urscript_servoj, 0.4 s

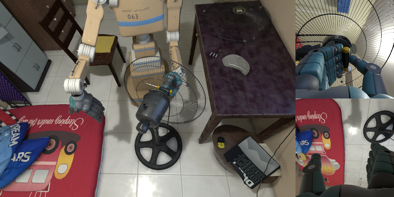R joints 51 30 62 17 -107 -81, 662 -429 787, 4 -17 -99, 20 97 -16, 156, tips 0 -96 181, 43 93 184, 14 93 184, -14 93 184, -43 93 184. L joints 7 -2 81 -44 44 -129, 614 83 836, 75 -50 43, -33 28 90, 17, tips 0 26 180, 43 -16 183, 14 -16 183, -14 -16 183, -43 -16 183. Torso joints 398. Camera 1178 -23 1695, -52 -1 -86, 12 99 -9
servoj([0.8824, 0.5244, 1.0795, 0.3008, -1.8749, -1.4163]) # right
rq_move(0) # right
set_thumb([0.000, -0.096, 0.181]) # right
set_index([0.043, 0.093, 0.184]) # right
set_middle([0.014, 0.093, 0.184]) # right
set_ring([-0.014, 0.093, 0.184]) # right
set_little([-0.043, 0.093, 0.184]) # right
servoj([0.1239, -0.0271, 1.4109, -0.7677, 0.7698, -2.2493]) # left
rq_move(228) # left
set_thumb([0.000, 0.026, 0.180]) # left
set_index([0.043, -0.016, 0.183]) # left
set_middle([0.014, -0.016, 0.183]) # left
set_ring([-0.014, -0.016, 0.183]) # left
set_little([-0.043, -0.016, 0.183]) # left
set_torso([0.398])

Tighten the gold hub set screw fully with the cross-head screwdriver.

servoj([0.8821, 0.5250, 1.0786, 0.3014, -1.8738, -1.4168]) # right
servoj([0.1825, 0.1901, 1.5288, -1.1515, 0.6046, -1.6698]) # left
rq_move(253) # left
set_thumb([0.000, 0.000, 0.169]) # left
set_index([0.043, -0.005, 0.179]) # left
set_middle([0.014, -0.004, 0.178]) # left
set_ring([-0.014, -0.004, 0.178]) # left
set_little([-0.043, -0.005, 0.179]) # left
